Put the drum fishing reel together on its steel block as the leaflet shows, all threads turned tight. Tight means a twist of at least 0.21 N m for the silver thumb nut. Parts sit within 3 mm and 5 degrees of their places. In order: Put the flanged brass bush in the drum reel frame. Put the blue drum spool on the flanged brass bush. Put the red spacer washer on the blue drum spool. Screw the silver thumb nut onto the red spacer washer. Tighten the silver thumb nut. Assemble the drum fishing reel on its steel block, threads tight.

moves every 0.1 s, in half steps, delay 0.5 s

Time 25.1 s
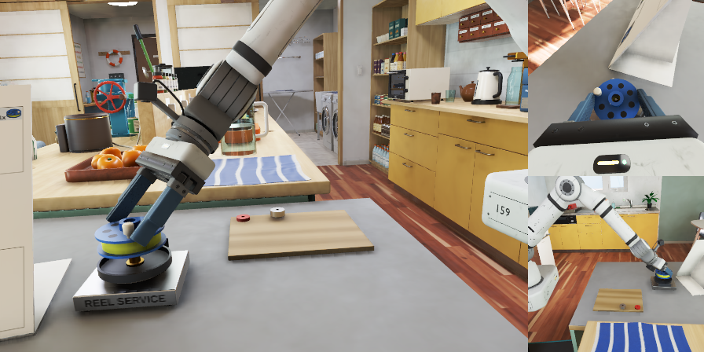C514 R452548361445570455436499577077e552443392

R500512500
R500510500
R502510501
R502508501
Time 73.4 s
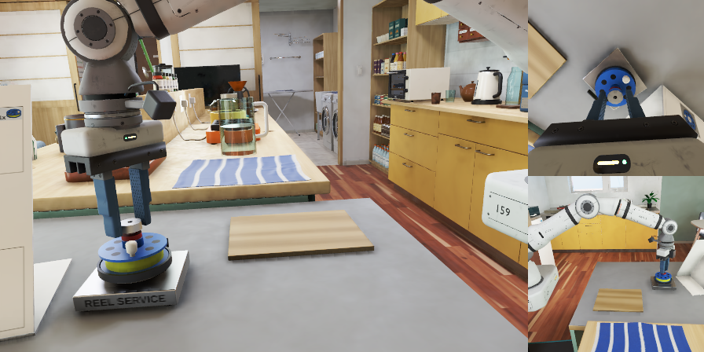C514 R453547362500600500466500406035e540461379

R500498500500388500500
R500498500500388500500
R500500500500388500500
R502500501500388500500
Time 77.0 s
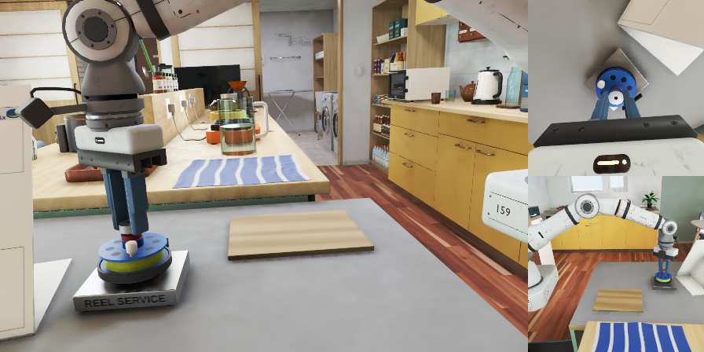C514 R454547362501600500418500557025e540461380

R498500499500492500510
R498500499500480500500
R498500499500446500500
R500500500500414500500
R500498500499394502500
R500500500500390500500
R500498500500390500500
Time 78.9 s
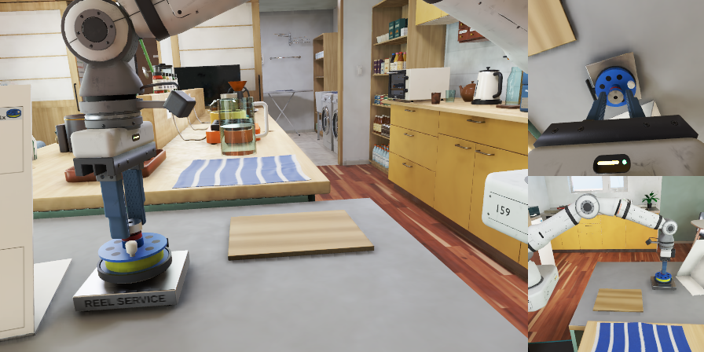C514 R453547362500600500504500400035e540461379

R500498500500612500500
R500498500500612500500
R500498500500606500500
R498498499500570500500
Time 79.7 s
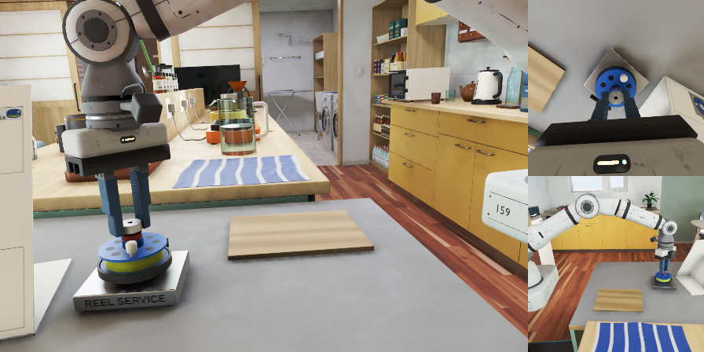C514 R454548363500600500420500440025e540461380

R499498498500532500500
R499498498500542500500
R499498498500544500500
R499498498500544500500
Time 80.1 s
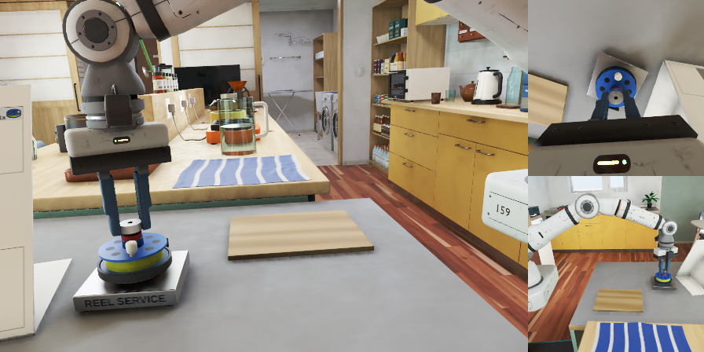C514 R454548363500600500413500451025e540461380

R499498498500542500500
R499498498500528500500
hold
hold
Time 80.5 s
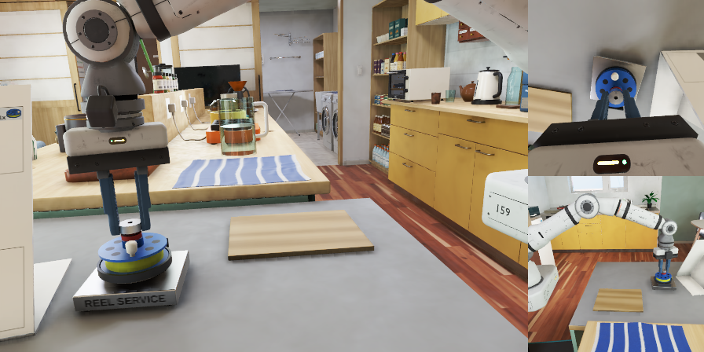C514 R454548363500600500403500475025e540461380

hold
R499498498500516500500
R499498498500534500500
R499498498500544500500
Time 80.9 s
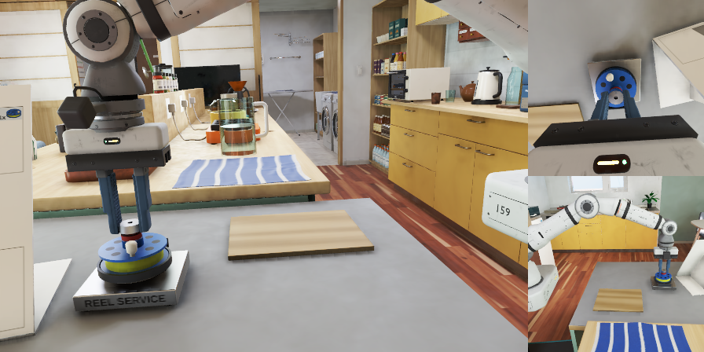C514 R454548363500600500400500495025e541461380

R499498498500544500500
R497498497500544500500
R497498497500542500500
R496498499499528502500
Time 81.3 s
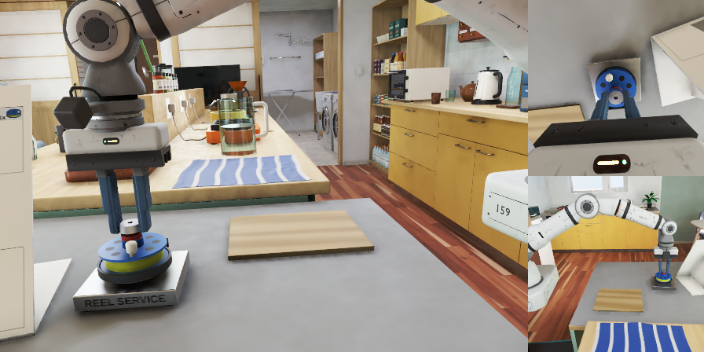C514 R454548363500600500400500505025e541461380

hold
hold
R496498499499522502500
R496498499499540502500
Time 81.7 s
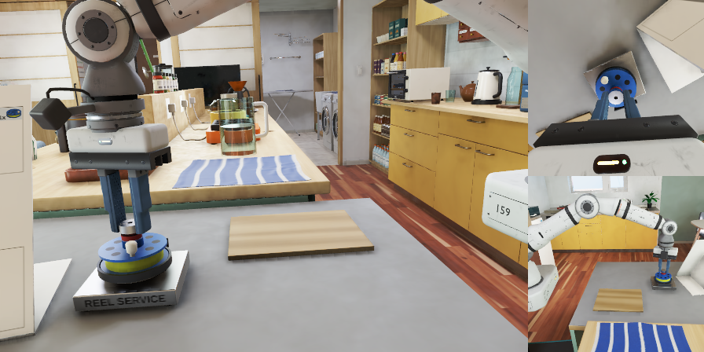C514 R454548363501600501406501534025e540461379

R496498499499536502500
hold
hold
hold
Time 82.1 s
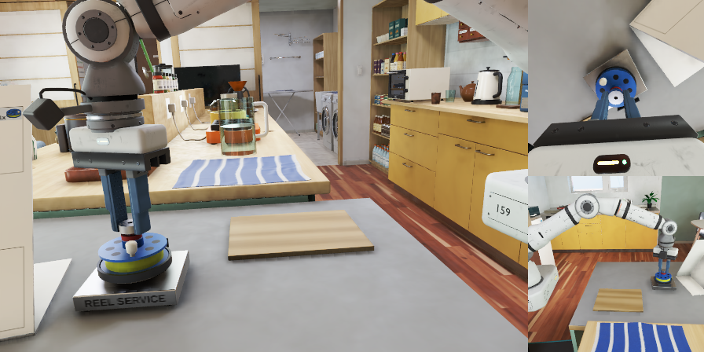C514 R454548363501600500410500543025e540461380

R500500500500500500500
hold
hold
hold
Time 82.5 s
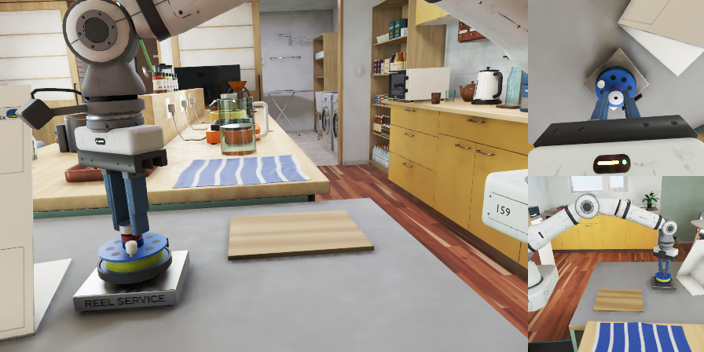C514 R454548363501600500417500556025e541461379

R500500500500500500517
hold
hold
hold
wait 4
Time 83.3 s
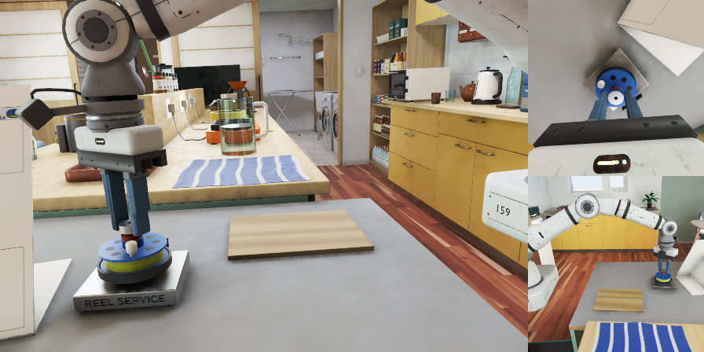C514 R454548362501600500417500556039e541461379

hold
hold
hold
R502500501500502500500
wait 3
R498498499500454500500
R498498499500408500500
R498498499500380500500
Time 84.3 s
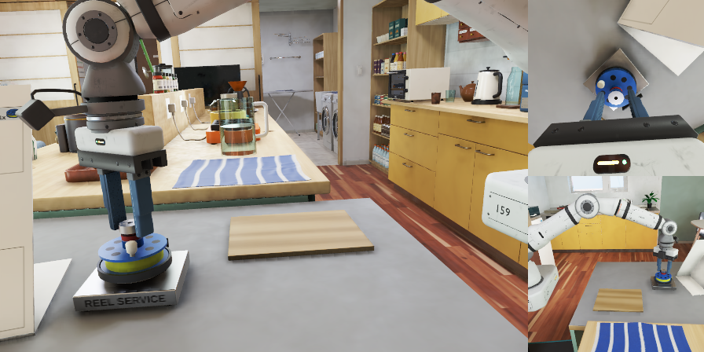C514 R454548363501600500418500557042e541461380

R500498500500378500500
R500498500500378500500
R500500500500380500500
R500500500500380500500
R502502501500384500500
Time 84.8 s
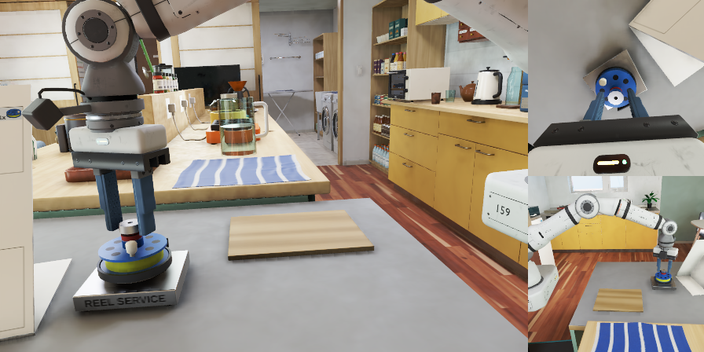C514 R454548362501600501402500520042e540461379

R502512501500410500500
R500524500500434500500
R500522500501426498500
R500508500500402500500
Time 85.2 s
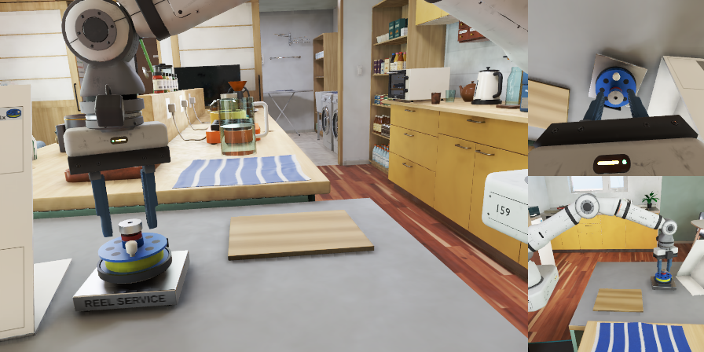C514 R454547362500600501414501450042e541461379

R502498501500386500500
R502498501500384500500
R500500500500382500500
R500500500500386500500
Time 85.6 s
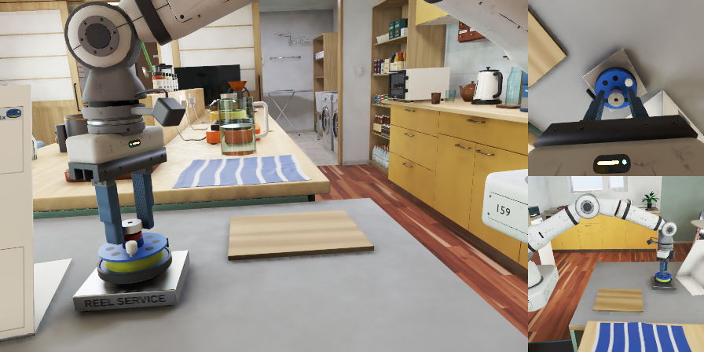C514 R454550362500600500462500408042e540462379

R500500500500404500500
R500500500500428500500
R500500500500452500500
R502500501500470500500
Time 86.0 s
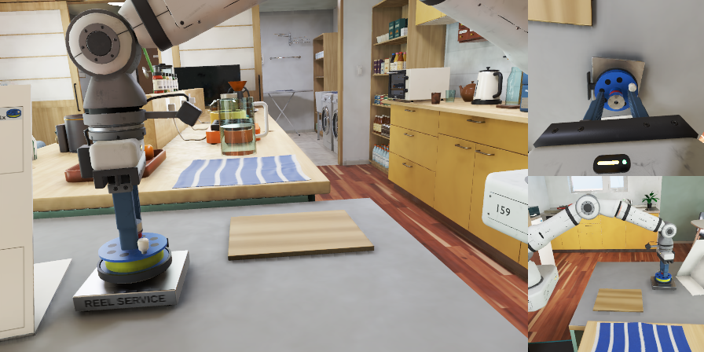C514 R454551362500600500542500409042e540462379

R502498501500486500500
hold
hold
R500500500
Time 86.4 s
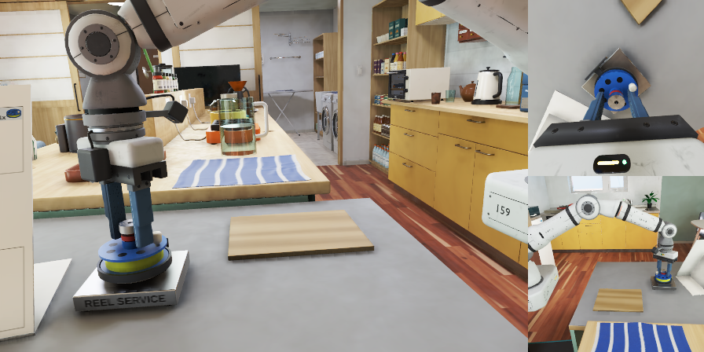C514 R454551362500600500586500450042e540462379

hold
R500496500
R500486500
R500470500
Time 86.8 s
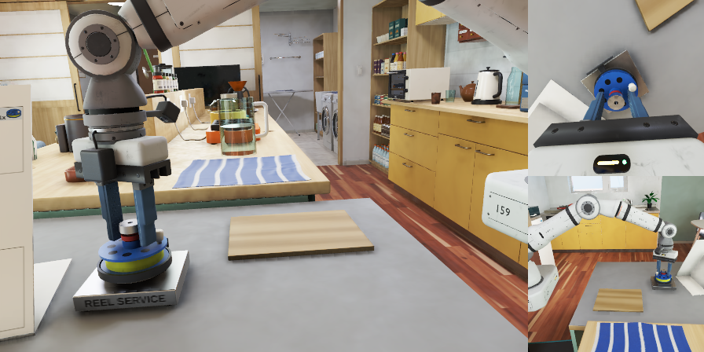C514 R454551362500600500591500458042e540462379

R500452500
R503432503500500500528
R508414508
R519408520
R532412536
R543430547
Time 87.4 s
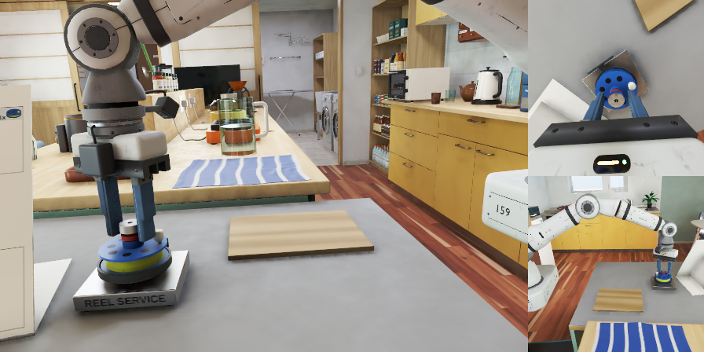C514 R454547362500600500591500458042e541460380

R548450553
R545466548
R539476540
R527484530
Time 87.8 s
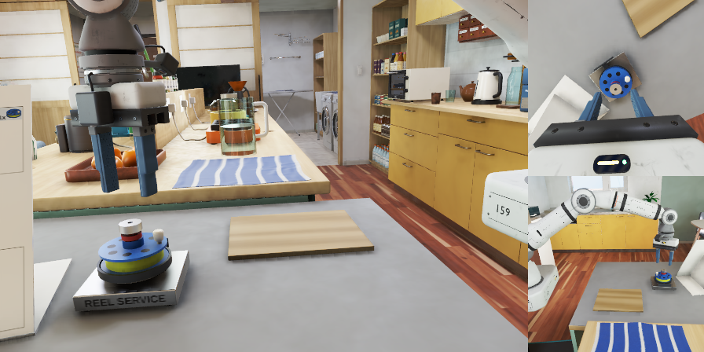C514 R456531365500600500591500458062e547451382

R517492521
R509496511
hold
hold
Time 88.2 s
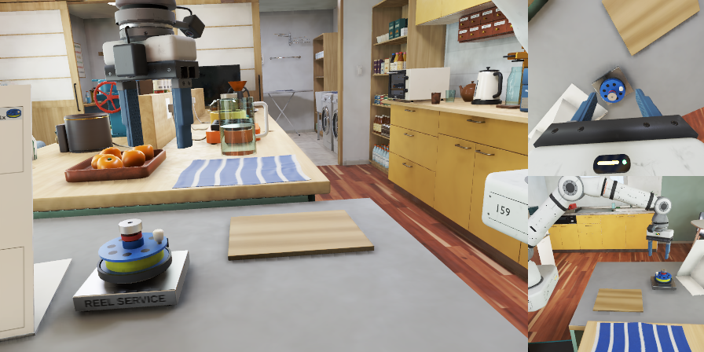C514 R465521374500600500591500458070e555440387

hold
hold
hold
hold
